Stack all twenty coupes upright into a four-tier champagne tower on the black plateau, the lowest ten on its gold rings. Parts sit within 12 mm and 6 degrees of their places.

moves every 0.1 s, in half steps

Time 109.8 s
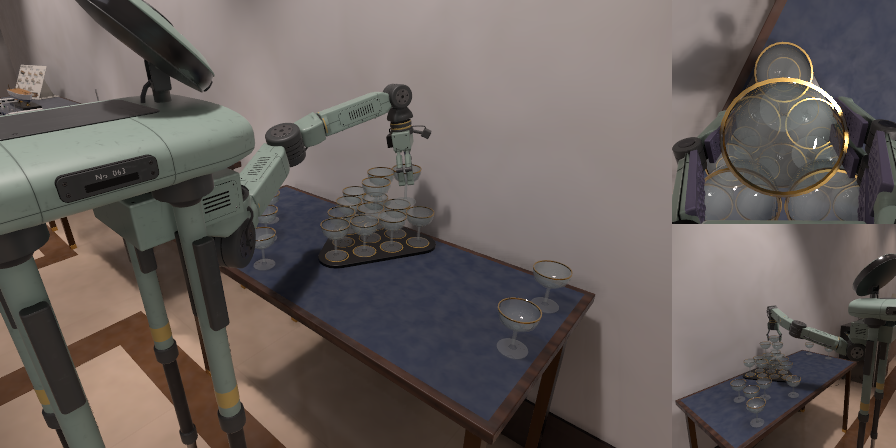C526 R555616575517599496475500403087e466577538

R489538502e478510510
R493530503
R498522500
R500516500500500500519
hold
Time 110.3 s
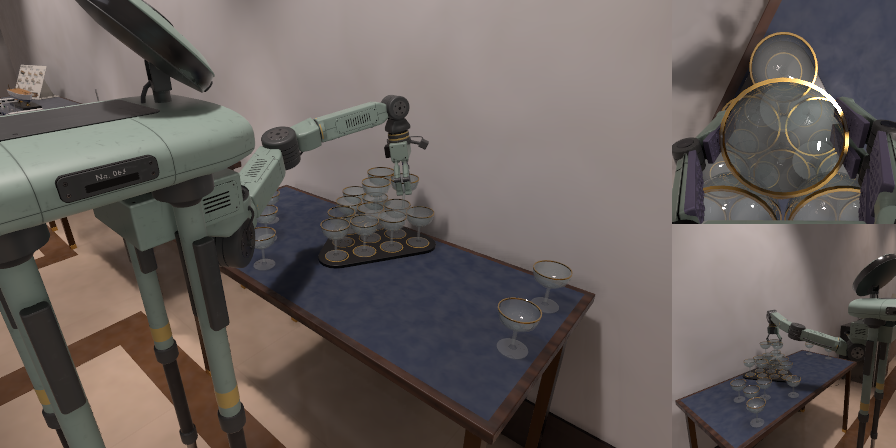C526 R553623575517598496475500403091e463580540

hold
hold
hold
hold
R500498500
R500482500
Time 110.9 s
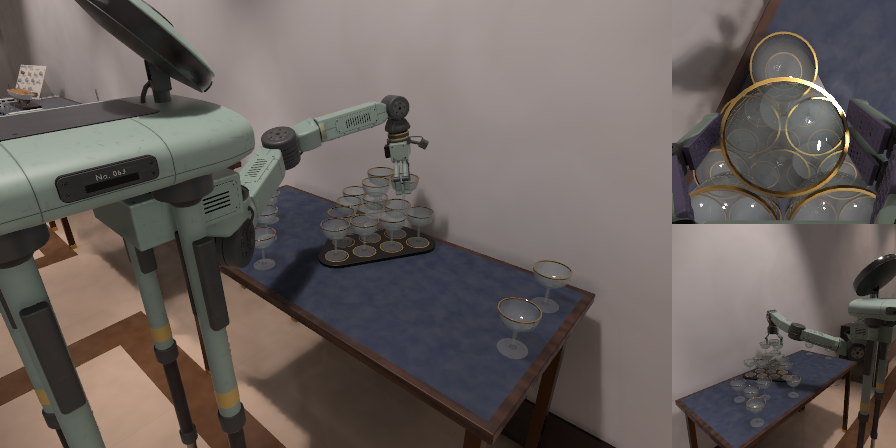C526 R553623575517598496476500403106e463580540

R500462500
R498438500
R492422500
R473420503
R450434506500500502500
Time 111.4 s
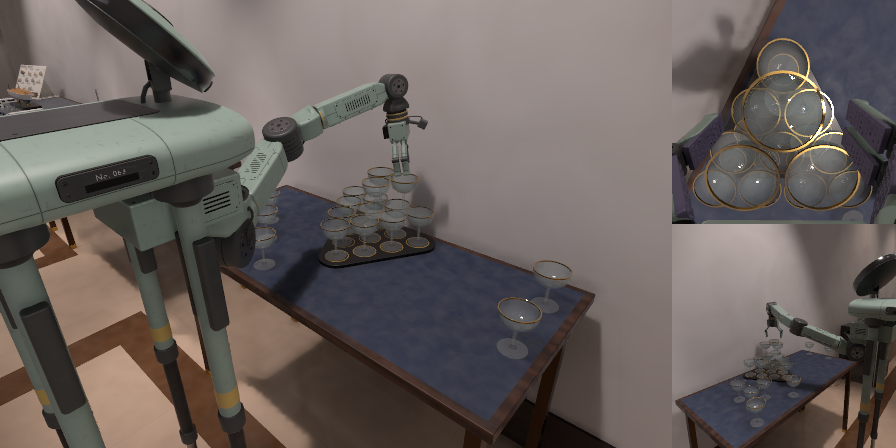C526 R551606575517598496475500403106e464572537

R426462512
R412486513502500502500
R399504515501500504500
R393514513
R393520515499500504500
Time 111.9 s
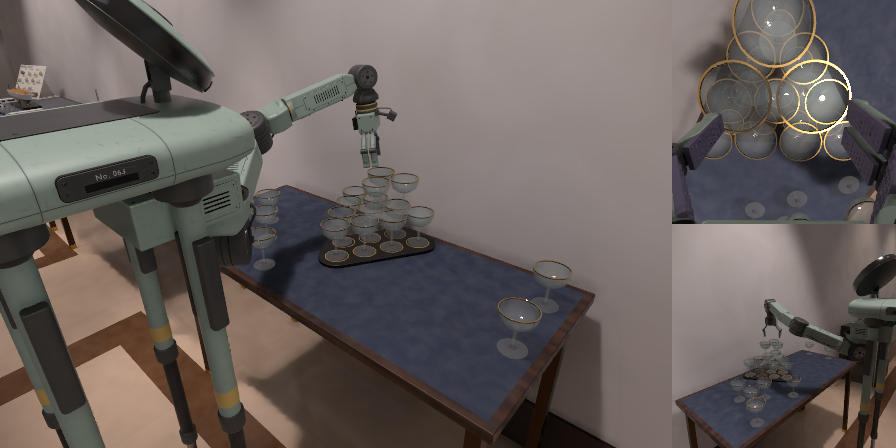C526 R526602579515599497476501403106e441570539

R391522515499500504500
R391522513499500504500
R391520515499500504500
R393520515499500504500
R389522515499500504500
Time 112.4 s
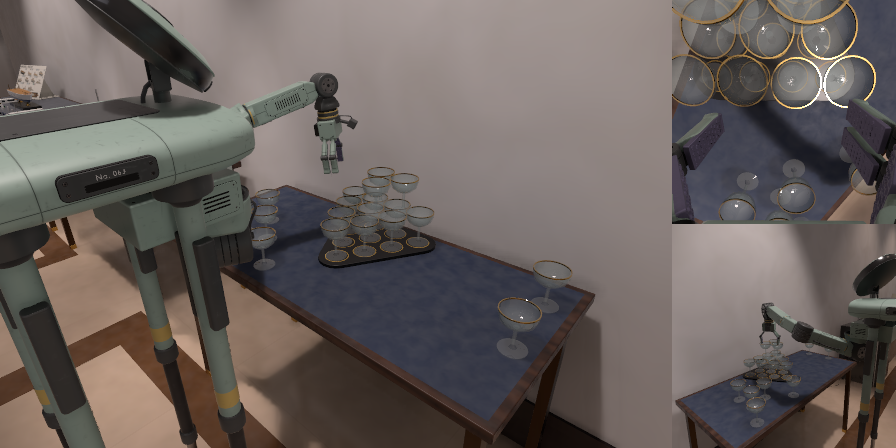C526 R496608583512599498476501403106e416572537

R391524515499500504500
R393524513499500504500
R395526514499500504500
R395528514501500504500
R393530515501500504500
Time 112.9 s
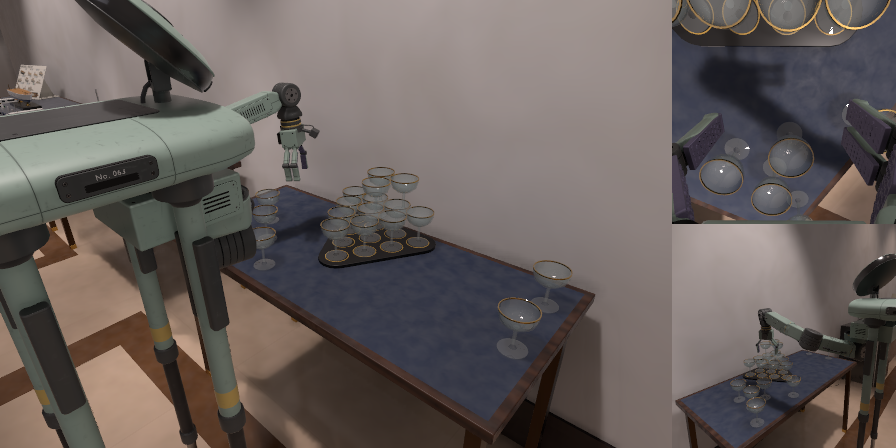C526 R466615586509600498476501403106e395577529

R393528515499500504500
R393528515499500504500
R395528514499500504500
R395528514501500504500
R393530515501500504500
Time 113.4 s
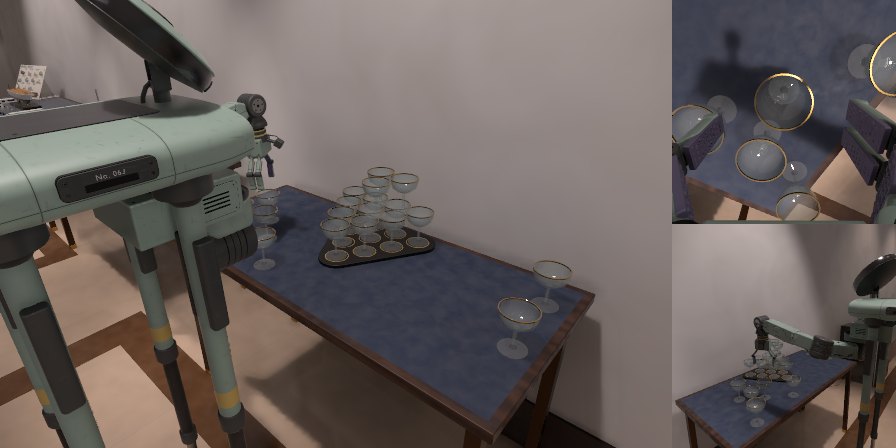C526 R437622590506600499475500403106e380582520

R391530515501500504500
R393528513501500504500
R395528514501500504500
R395528514501500504500
R393530515
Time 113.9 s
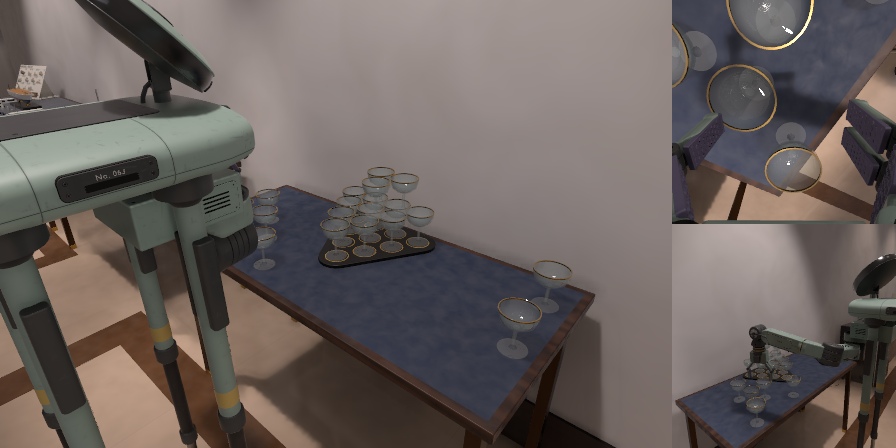C526 R407630594503600500475500403106e371587512

R395528514501500504500
R402526513
R416524512501498504500
R439522508
R462518507
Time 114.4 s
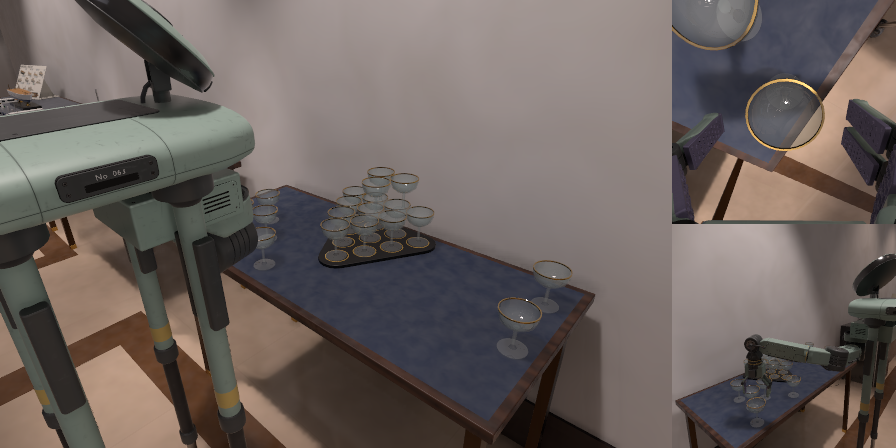C526 R385637597501600500476500403106e368591509

R481512502
hold
R502500500500500502500
hold
R500502500
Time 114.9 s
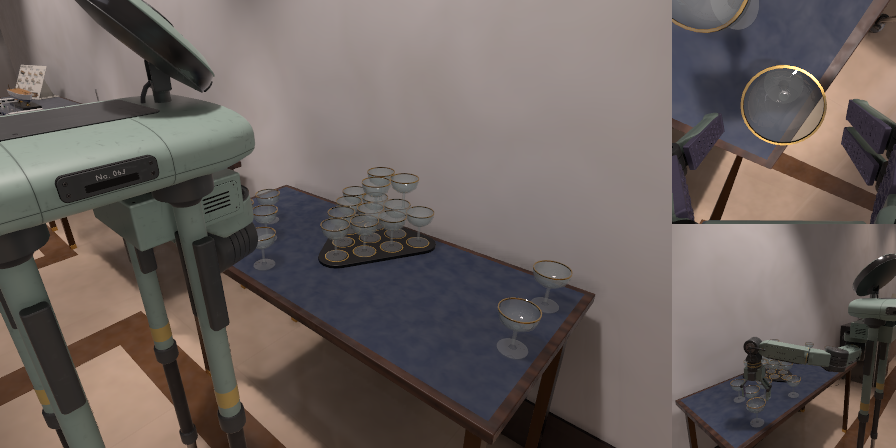C526 R381639597500600500476500403106e368591509

R500520500
R502540500
R502550500
R500550500
R500542500
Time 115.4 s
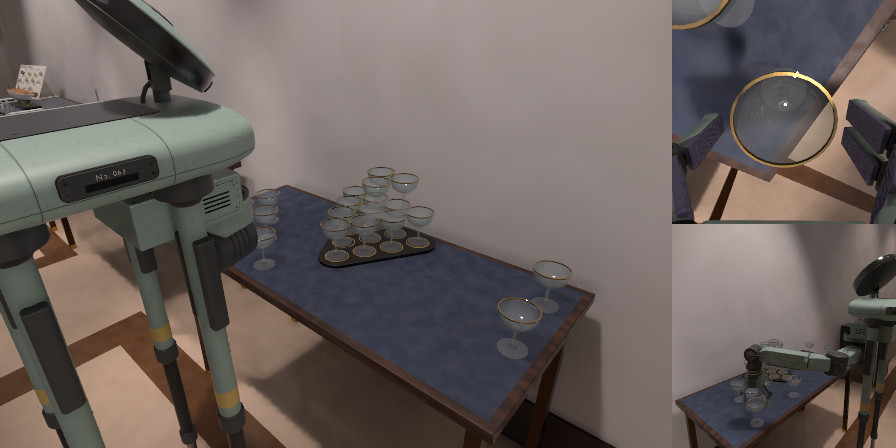C526 R381648597500600500476500403106e367596508

R500530500500500500473
R500518500
R500508500
hold
hold
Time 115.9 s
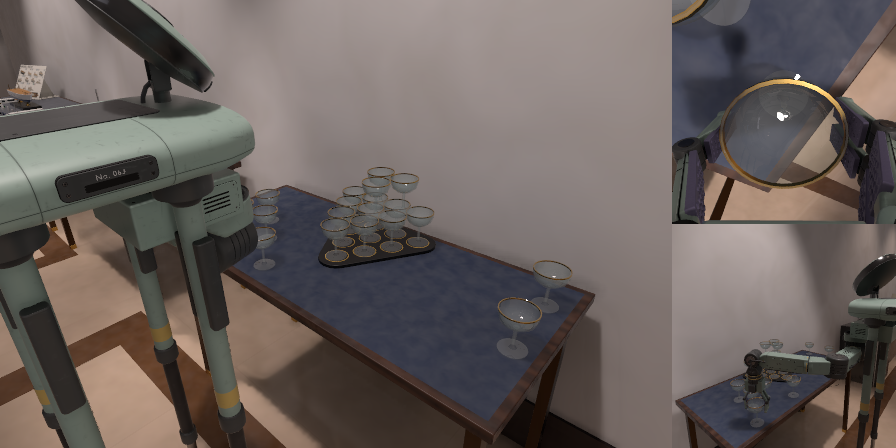C526 R381654597500600500476500403087e366599508

hold
R500496500
R500482500
R504464501502500500490
R513440498
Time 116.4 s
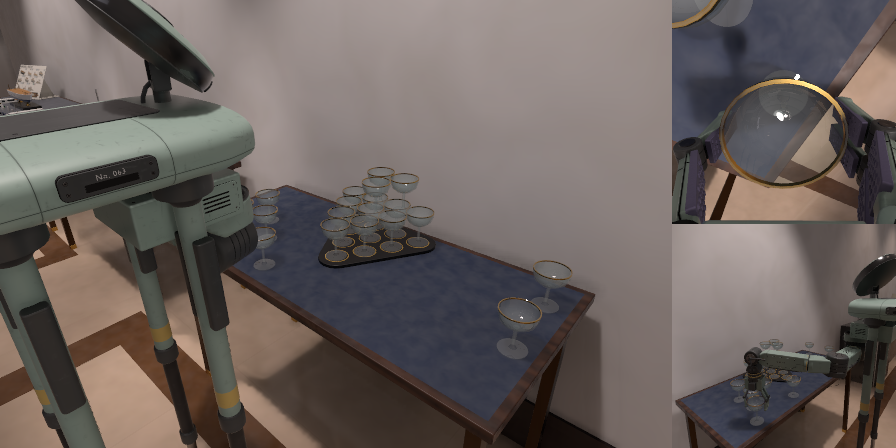C526 R382650597500600500476500403086e366597508

R521420498
R529408498
R535404497
R544408496
R552418496
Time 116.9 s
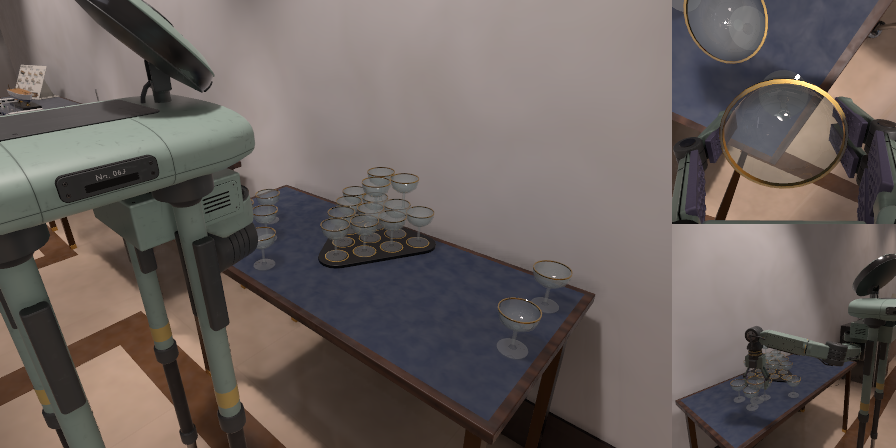C526 R390626596500600501476500403086e370584510

R567444493
R583468492
R598482491
R608486491
R606490490
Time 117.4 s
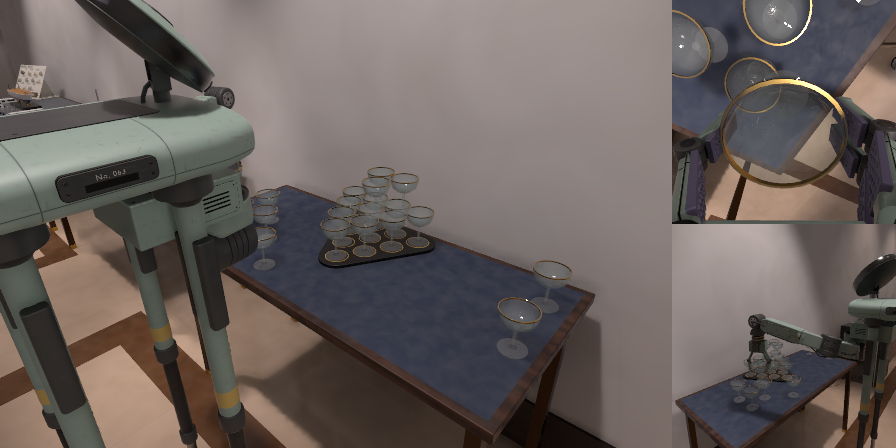C526 R414616594499600500476500403086e377578515

R606492490
R606490490
R606490490
R606490490
R604490490
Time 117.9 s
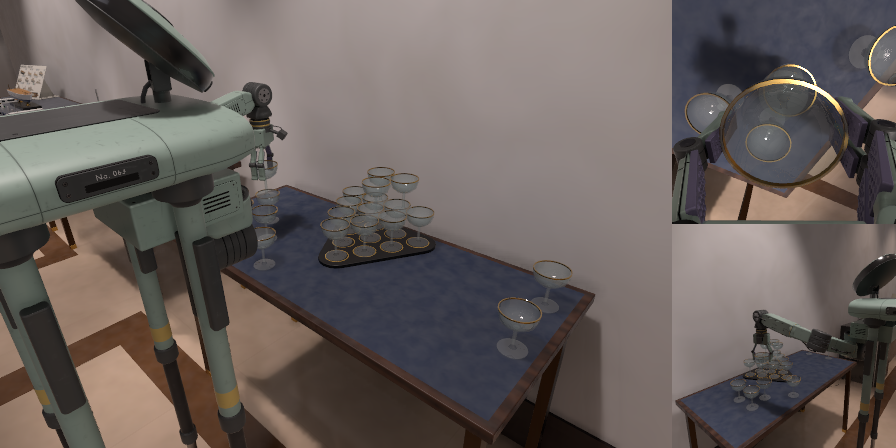C526 R443614592499600500476500403086e388575524

R608490489
R608490491
R608490491
R608490489
R604492490
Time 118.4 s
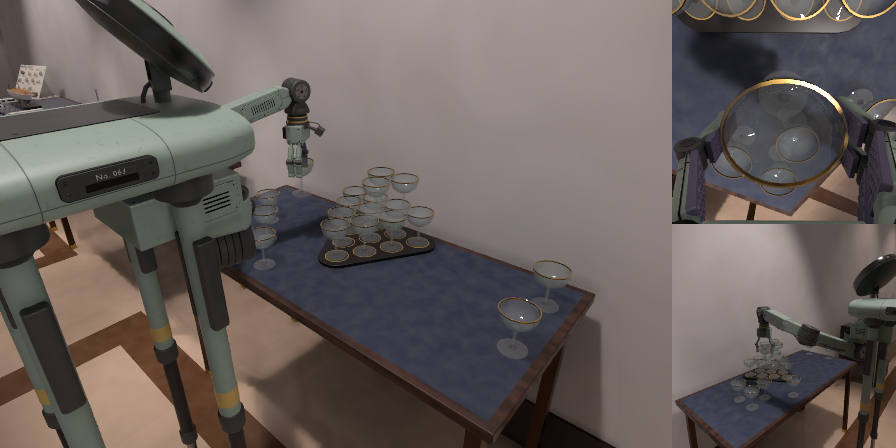C526 R473611589499600500476500403086e406572533

R608494489
R608498491
R604500490
R596504490
R581508492
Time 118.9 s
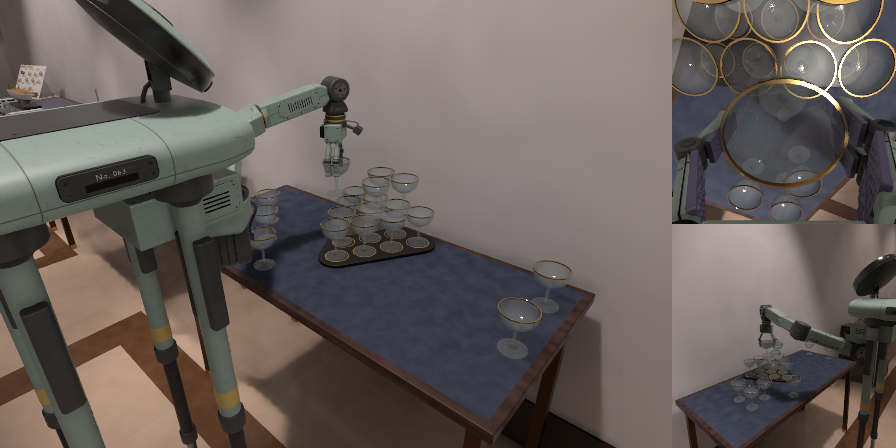C526 R502611587499600500476500403086e428571539

R560514496
R537516497
R515510499
R504502499
hold
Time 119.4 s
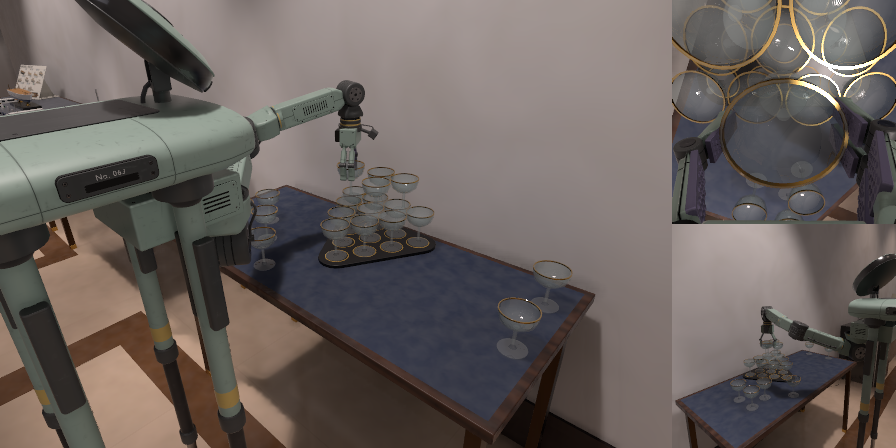C526 R511614586500600500476500403086e436573541

hold
R506516499
R511532496
R509536496
R504530499
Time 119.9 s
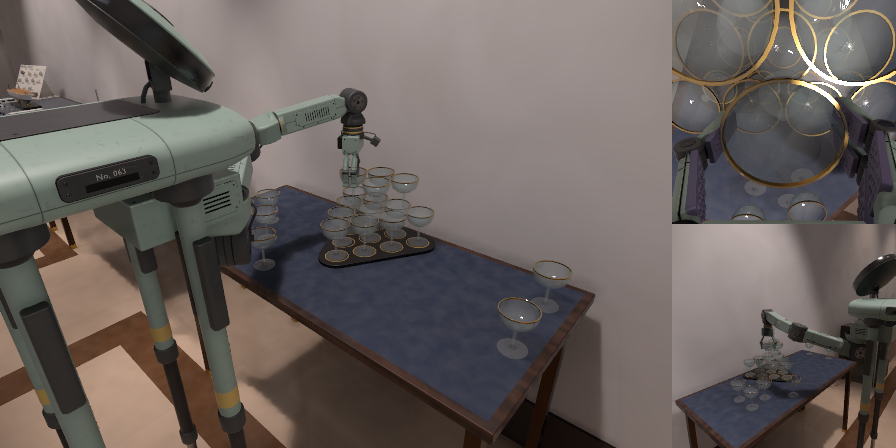C526 R513620586499600500476500403086e436575541

R502520500
R500512500500500500519
R500506500
hold
hold
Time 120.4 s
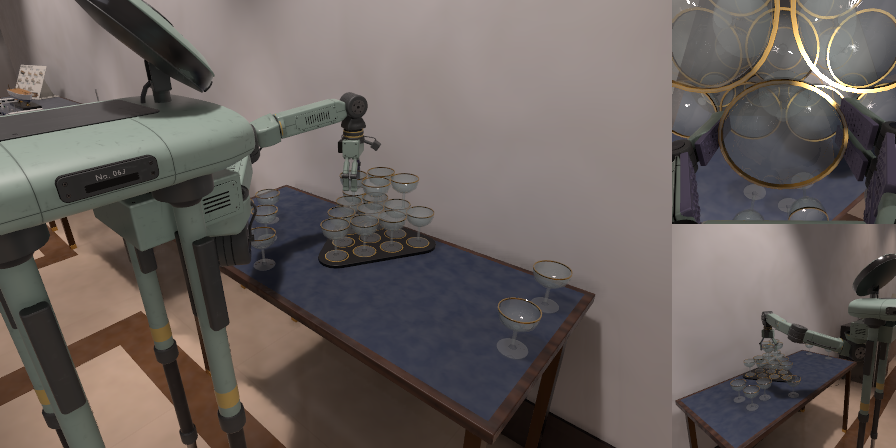C526 R513623586500600500476500403100e435577542

hold
hold
R500498500
R500482500
R498462500
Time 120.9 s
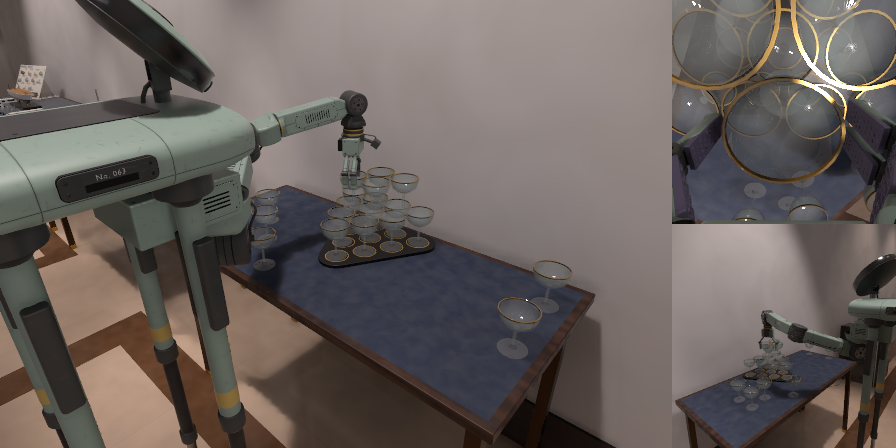C526 R513620586499600500476500403106e436576542

R496438499
R493422496
R476422485
R456434475
R437462467
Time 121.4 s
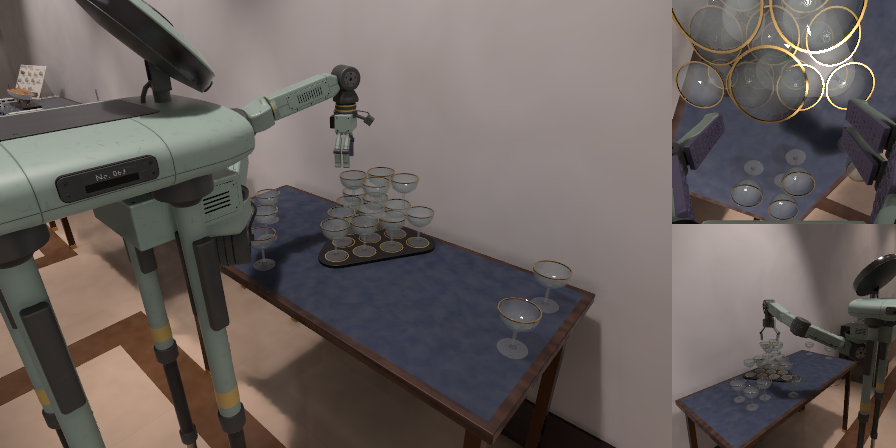C526 R506602582500600501476501403105e433567538

R424490462
R419520457498500500500
R415544455
R415556455
R415558457
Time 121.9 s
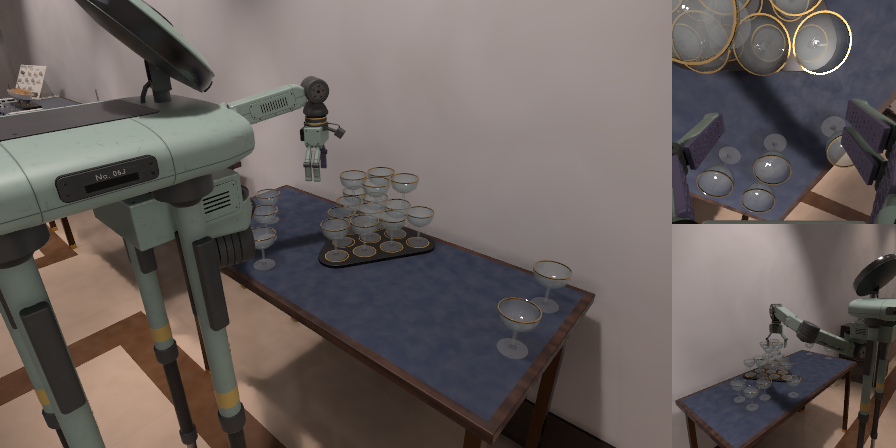C526 R483610570500600501476501403105e407569532

R413558454e404522460
R413556454e411526458
R413556454e410532451
R415556455
R413560454
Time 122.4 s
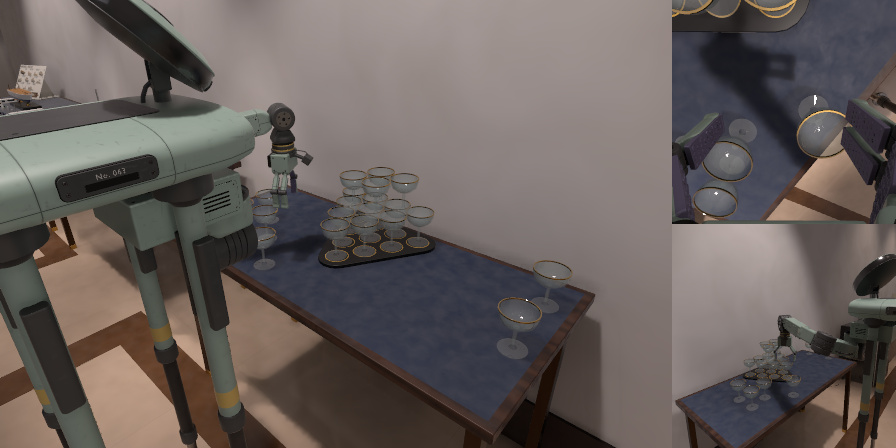C526 R460625557500600501476501403106e381577519

R415556455
R423554458
R434546464
R450536474
R469524484
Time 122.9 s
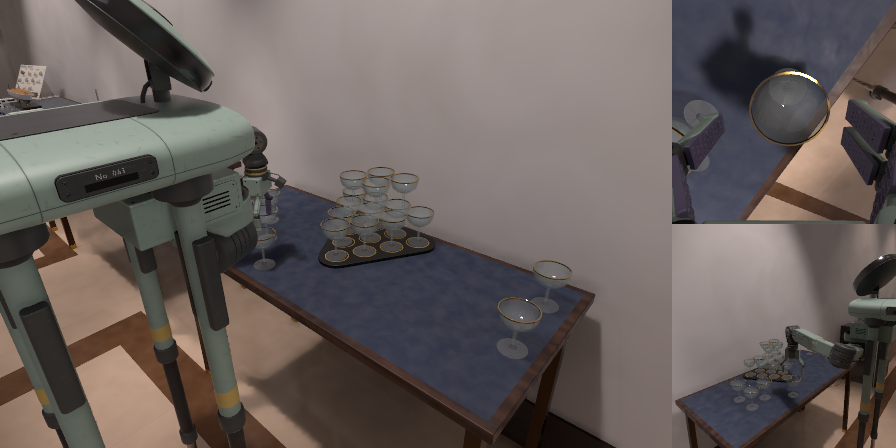C526 R442638547500600500476500403105e365587503

R485514491
hold
hold
hold
R500520500
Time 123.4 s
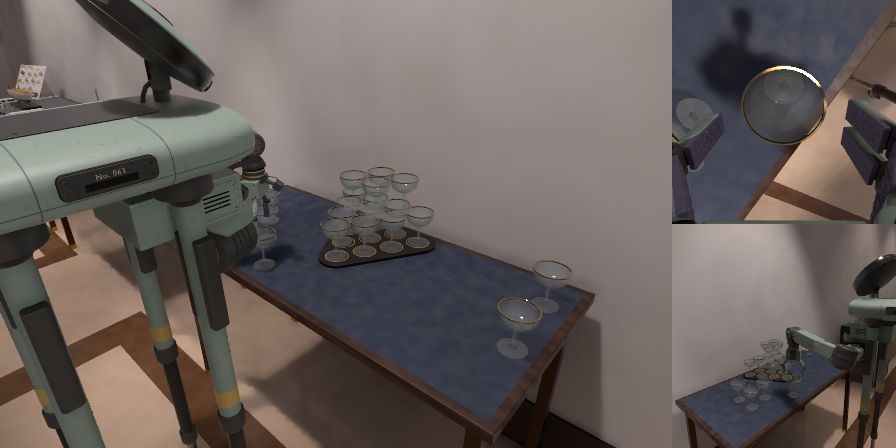C526 R441639547500600500476500403106e363588501

R500542502
R500552502
R500552500
R500542498
R500530500500500500473
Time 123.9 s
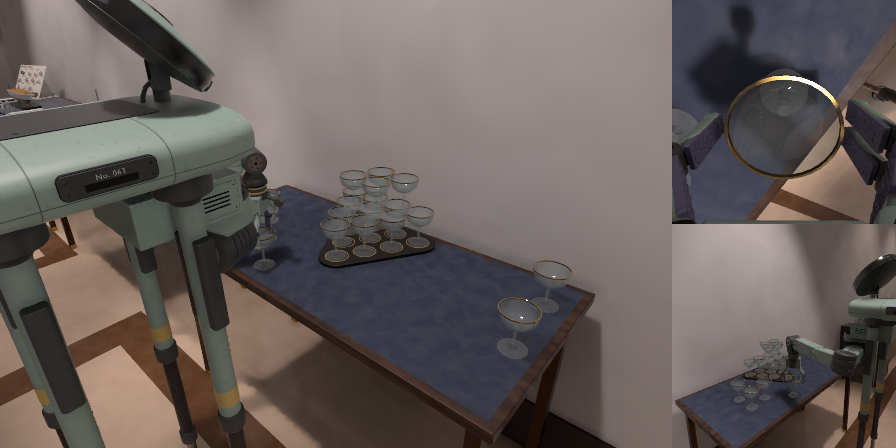C526 R441652547500600500476500403105e363593502

R500518500
hold
hold
R500500500
hold
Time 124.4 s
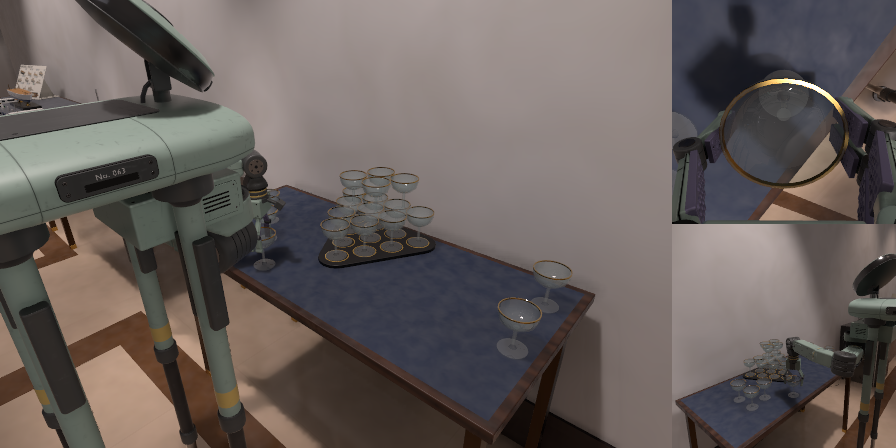C526 R441654547500600500476500403087e363595502

R500498500
R500482500
R504464501
R521446506500492500500
R541434510500484500500
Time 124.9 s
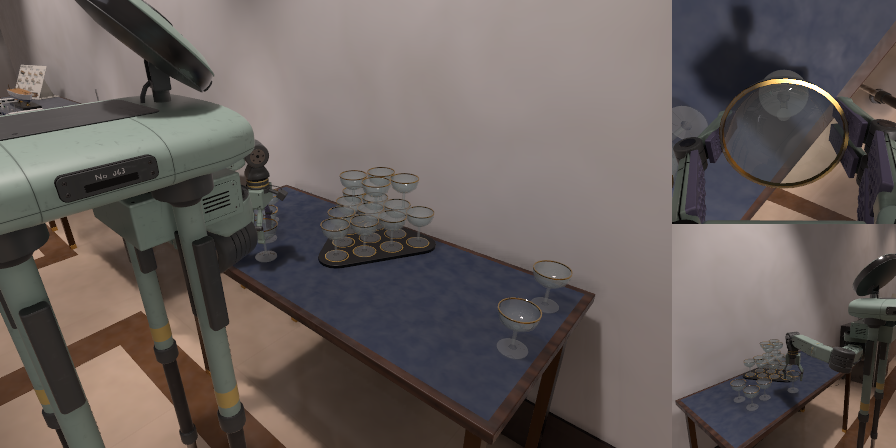C526 R444645548500600500480500402086e364591504

R560428514500476500500
R577428515500470500500
R580432516500470500490
R582430518500470498500
R582430518500470498500
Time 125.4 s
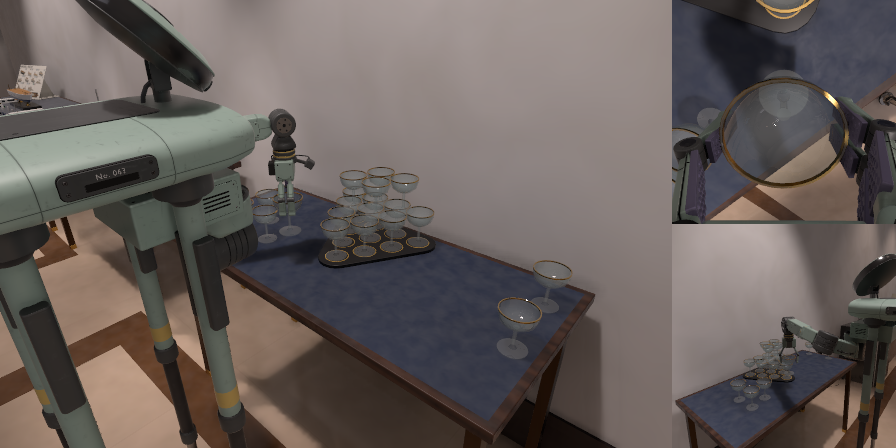C526 R465625552500600499507499400086e380576517

R582432518502468500500
R586440519502466500500e579466542
R590454520500466498500e580488547
R594468521500464498500e586486541
R594478521502464500500e589480534
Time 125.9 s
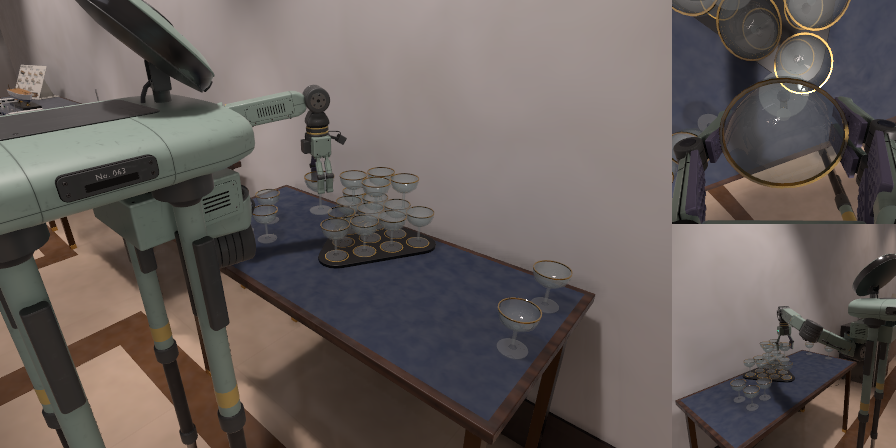C526 R490612558500600499540499408086e403567529

R588490518502466500500e583502535
R574502517502472498500e569516532
R555514513502478498500
R535518509502486498500
R516512503500494498500
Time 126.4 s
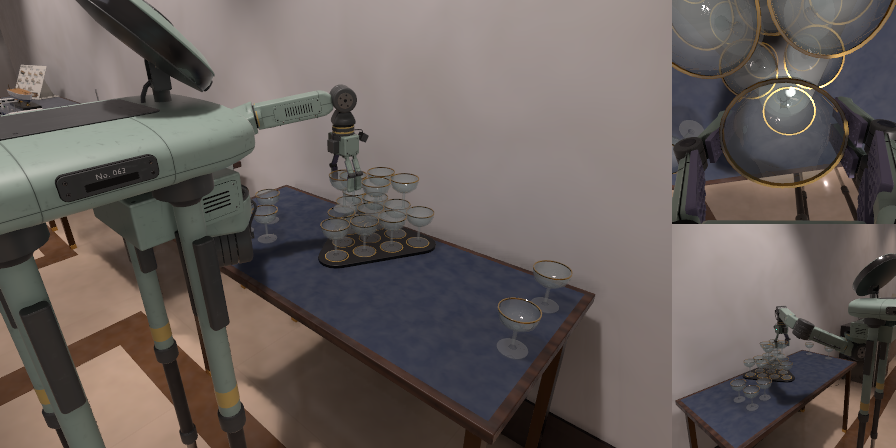C526 R505614562500600500558500419086e420568536

hold
R500500500500500500500
hold
R500502502
R503516505
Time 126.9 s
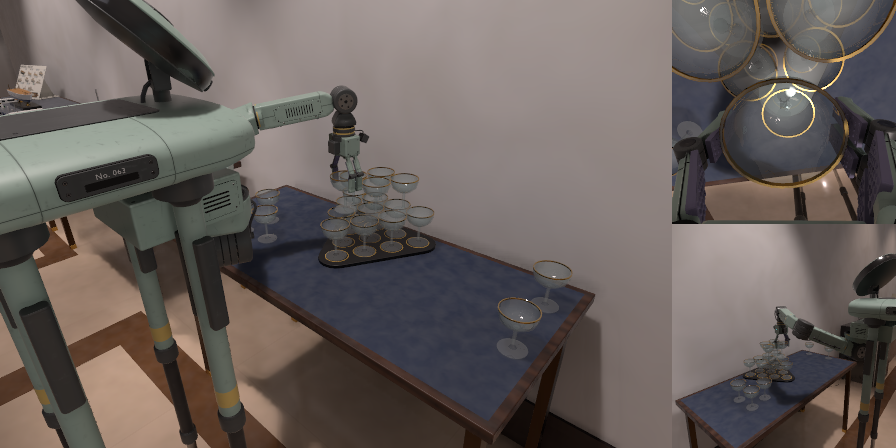C526 R506615562500600500559500419086e420568536

R505530507
R505534507
R504530503
R502522500
R500514500500500500519
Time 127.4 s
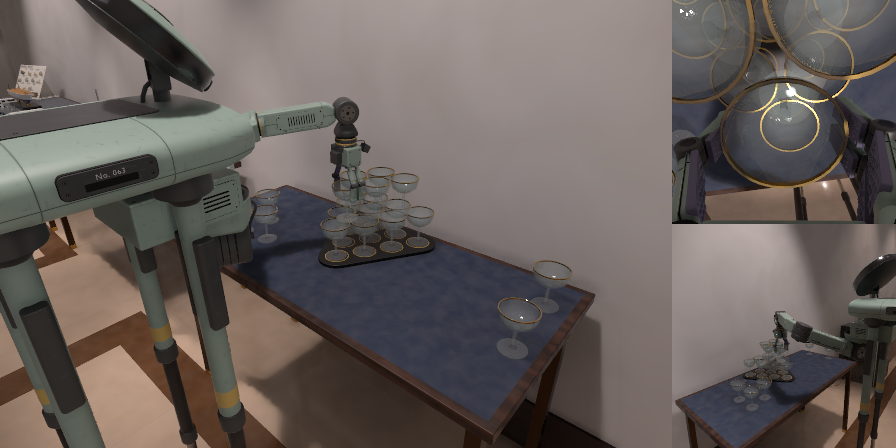C526 R507623563500600500558500419086e421572538

R498506500
hold
hold
hold
hold
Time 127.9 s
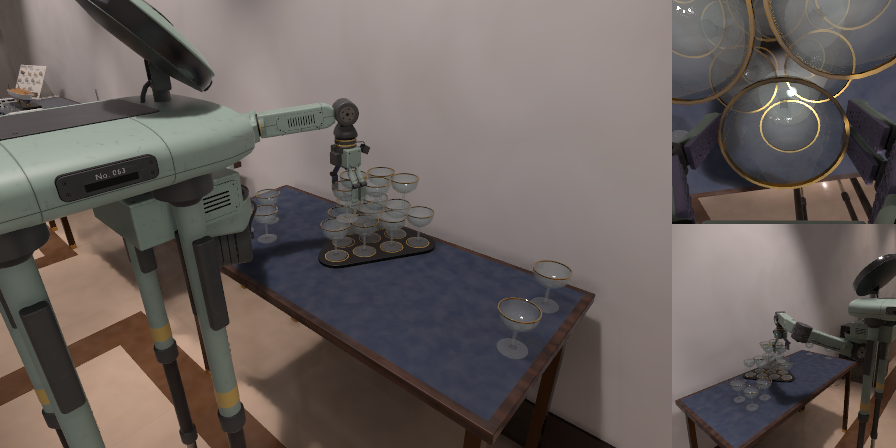C526 R507623563500600500558500419105e420572538

R500496500
R500484500
R500466500
R500444502
R497428504
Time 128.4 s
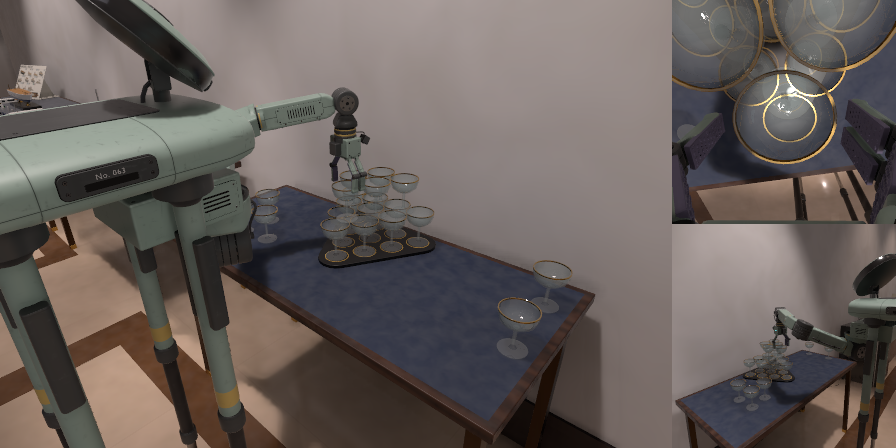C526 R506614563500600500559500419105e421569537

R485424513500494498500
R470432527502486498500
R455454542502480498500
R447478551502478498500
R437504559503474496500
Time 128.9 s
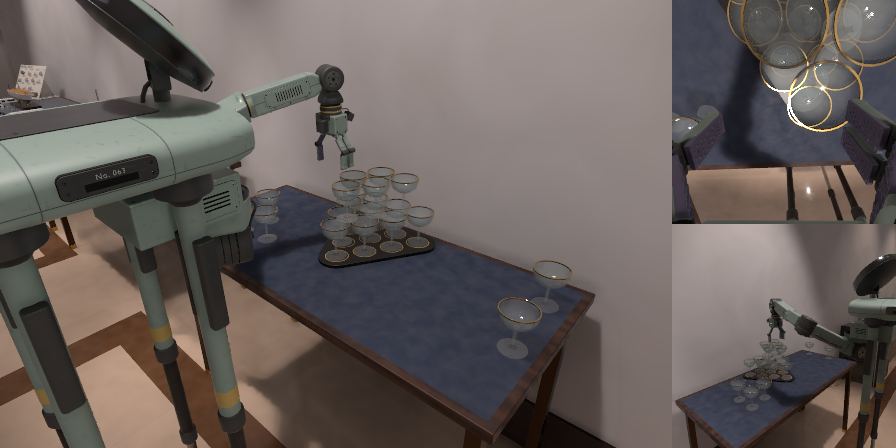C526 R496601573502600502571500429105e417563533

R433528562503472496500
R432540566505472497500
R432544566504472499500
R430544564504470499500
R430544564505470497500
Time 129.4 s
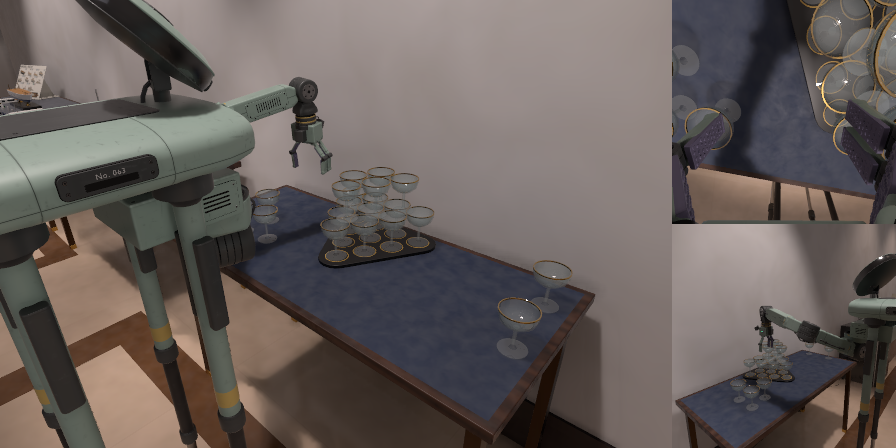C526 R476612591504600506587500452105e406569532

R430544564505472497500
R432544564506472499500
R430544564506470499500
R430544564506470499500
R428544565506472499500
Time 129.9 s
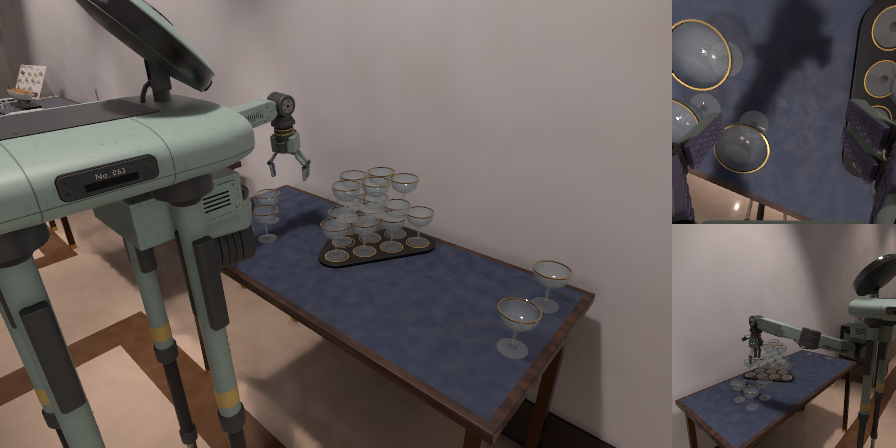C526 R457624608503599511597500478105e399575531

R432542564506472499500
R434542564506472499500
R432544564506472501500
R440538557506474501500
R450532547506478501500
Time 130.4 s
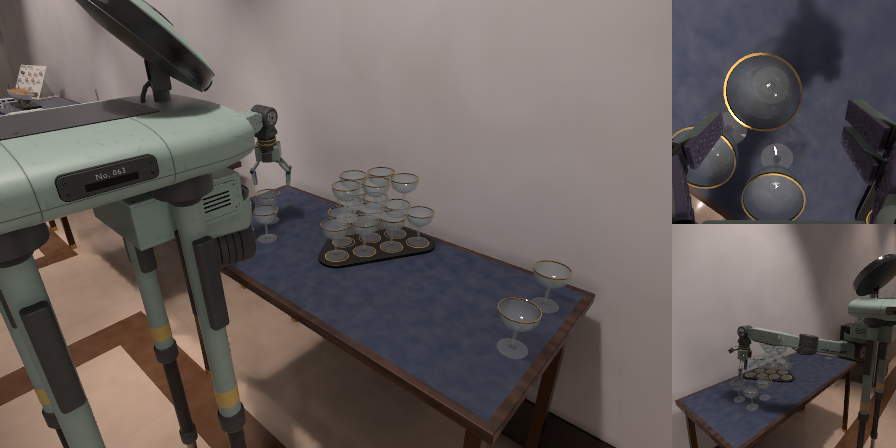C526 R439635625499599516600500503105e399582534

R462526535504484501500
R477520524502490500500
R489510512
R497502504502498500500
hold
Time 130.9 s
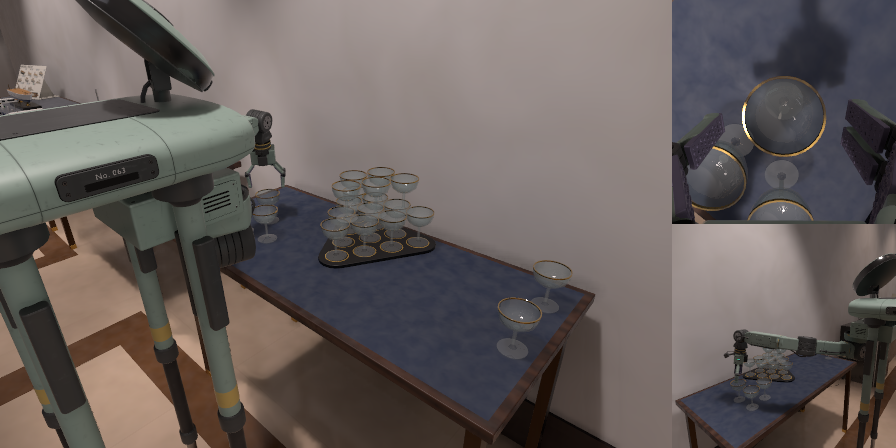C526 R434639629498599517599500510105e401585535

hold
R502520500
R500540500
R500552500
R500550500
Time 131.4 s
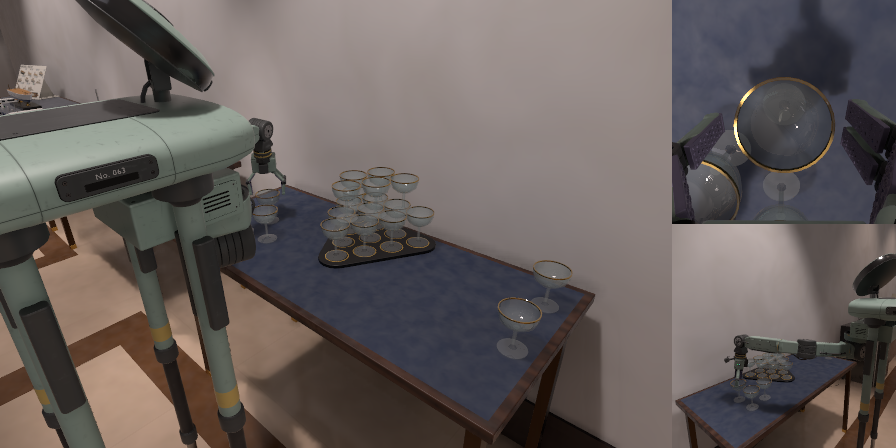C526 R434648629498599517599500510105e400589536

R502542498
R500530500500500500473
R500518500
R500508500
hold
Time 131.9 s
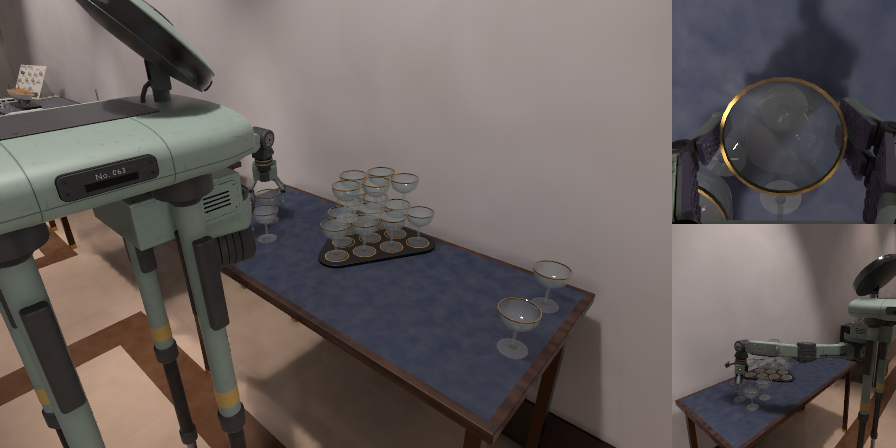C526 R434654629498599517599500510091e399592536

hold
hold
R500496500
R500482500
R504462499
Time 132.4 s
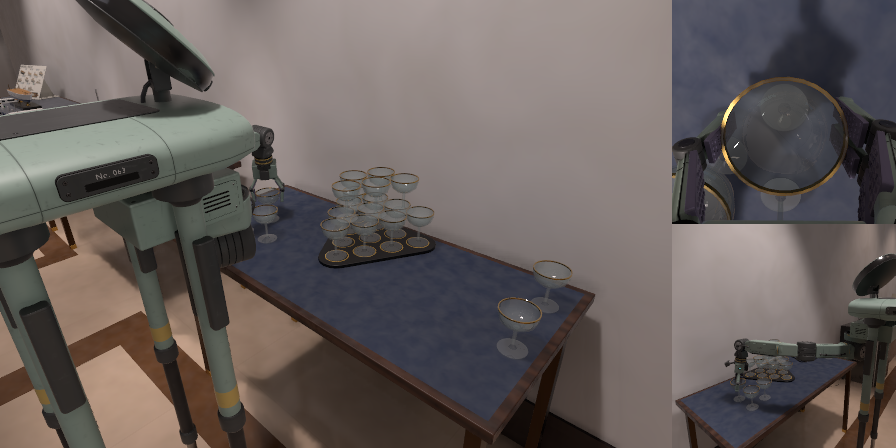C526 R434651629498599517599500510087e399591536

R519444496
R540432492500498500500
R566434485500496500500
R585438482500496500500
R594444480500494500500
